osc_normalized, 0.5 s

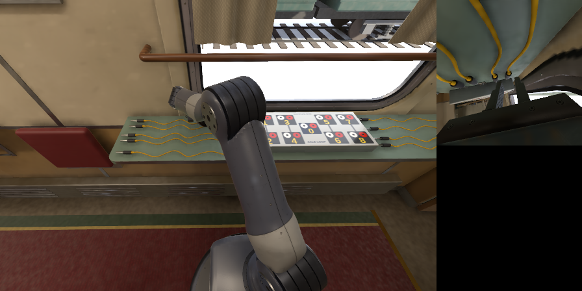R 585 108 35, 24 -78 -58, 95 30 -1, 26. Base. Head 0 50. Camera 19 154 521, 65 0 -76, 0 -100 0

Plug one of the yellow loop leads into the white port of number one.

[0.029, -0.086, -0.125, 0.000, 0.001, -0.059, 0.53, 0.000, 0.000, 0.000, 0.000, 0.000]
